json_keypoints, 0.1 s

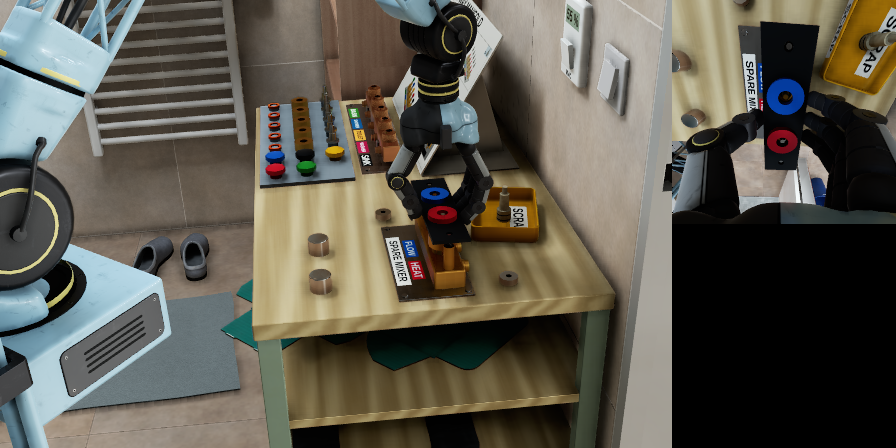R 680 -187 101, 0 0 -100, 64 -77 0, 51, tips 0 -38 176, 30 36 178, 0 36 178, -30 36 178. Camera -374 -780 724, 70 53 -47, 58 -82 -6
{"arm": {"points": [679.8, -187.2, 221.0, 657.7, -160.1, 100.9, 703.2, -214.3, 101.1], "thumb": [0.0, -37.9, 175.7], "index": [30.3, 36.5, 178.2], "middle": [0.0, 36.2, 178.1], "ring": [-30.3, 36.0, 177.9]}}

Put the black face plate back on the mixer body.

{"arm": {"points": [680.0, -187.3, 217.9, 662.6, -165.8, 97.8, 698.7, -208.8, 98.0], "thumb": [0.0, -23.8, 172.5], "index": [30.3, 28.5, 176.9], "middle": [0.0, 27.1, 176.0], "ring": [-30.3, 27.8, 176.0]}}
